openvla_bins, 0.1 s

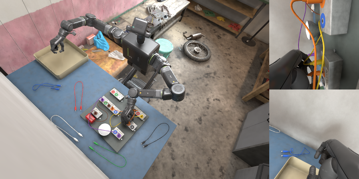R -600 -285 1160, -19 82 54, -52 38 -76, 11, tips 18 29 106, 17 65 108, 6 43 74, -10 40 66, -22 39 60. L -39 246 1059, 31 93 17, 83 -35 43, 1, tips 17 -34 106, 19 -56 109, 6 -45 63, -10 -43 56, -22 -42 51. Base. Camera 1103, 13 -51 -85

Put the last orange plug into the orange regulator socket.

128 128 128 128 128 128 28 128 128 128 128 128 128 128 128 128 128 128 128 128 128 128 128 129 129 128 128 128 1 128 128 128 128 128 128 128 128 129 128 128 128 128 128 128 128 128 128
